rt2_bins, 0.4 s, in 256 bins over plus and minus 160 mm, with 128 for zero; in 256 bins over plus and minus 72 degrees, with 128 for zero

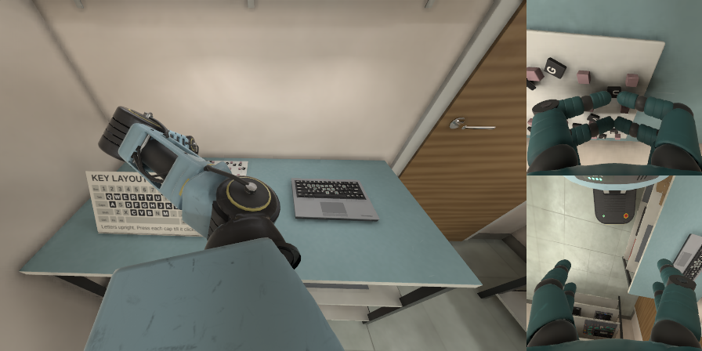R 284 -6 1236, 0 0 -100, 0 100 0, 112, tips 19 -66 131, 19 66 131, -19 66 131, -19 -66 131. L -85 750 807, 5 27 -96, -98 18 0, 6, tips 19 11 109, 19 -11 109, -19 -7 108, -19 7 108. Base. Head 77 42. Camera 69 83 1374, 16 72 -68, 98 -22 0

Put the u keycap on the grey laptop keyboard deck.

0 128 128 128 128 128 128 0 128 128 128 128 128 128 128 128 128 128 128 128 129 128 135 128 128 128 255 128 127 127 128 129 127 128 129 127 128 127 127 128 128 128 128 128
